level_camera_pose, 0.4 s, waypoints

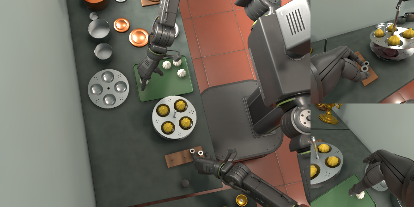R -13 1250 442, 17 97 -20, -77 0 -63, 55, tips 12 -7 104, 13 85 105, 6 37 62, -8 34 56, -18 33 50. L 169 1345 186, -6 84 54, 99 0 11, 7, tips 13 -24 104, 14 -50 105, 5 -37 58, -8 -34 52, -18 -33 47. Base. Camera 1402, 0 96 27, 100 0 0
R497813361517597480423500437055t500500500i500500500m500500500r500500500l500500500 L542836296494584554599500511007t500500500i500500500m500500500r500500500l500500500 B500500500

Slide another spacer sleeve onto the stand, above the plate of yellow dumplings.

R497813361517597480423500437056t500500501i500501500 L531815308496584554600500507000t500495499i501504499r500499499l501500500
